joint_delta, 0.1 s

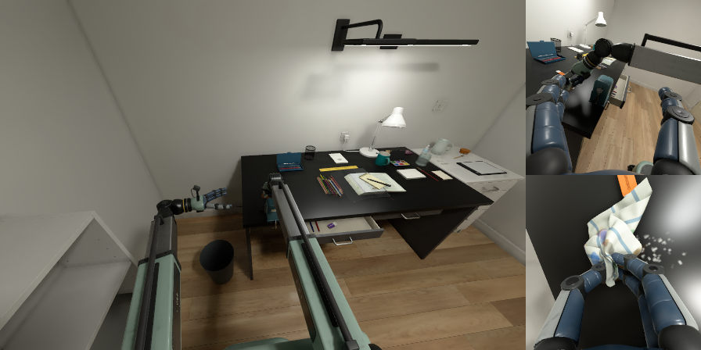R joints -2 84 272 2 -52 123, 867 -141 779, 53 4 -85, -44 -85 -31, 0, tips 0 -7 147, 12 5 147, -12 5 149. L joints 16 83 146 86 -94 7, 641 91 973, 21 -97 -7, -94 -22 25, 126, tips 0 75 145, 12 -74 147, -12 -74 147. Torso joints 549. Camera 47 -10 1535, 80 -9 -60, -11 -99 0

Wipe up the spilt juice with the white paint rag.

R491500500503500505501t500513494i500493497m500488495
